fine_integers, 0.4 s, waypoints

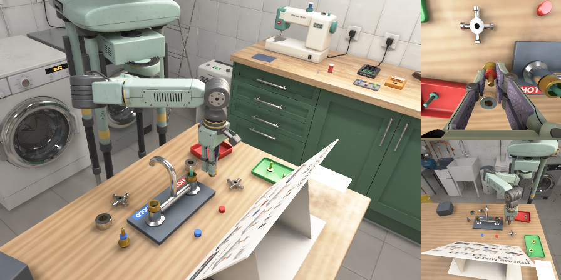R 688 -6 55, 1 -1 -100, 30 -95 1, 17. Base. Camera 1291 -498 681, -65 52 -56, 59 80 6
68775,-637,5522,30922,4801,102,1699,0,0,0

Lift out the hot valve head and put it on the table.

68738,-254,4836,30958,4799,123,27,-9,-13,-1
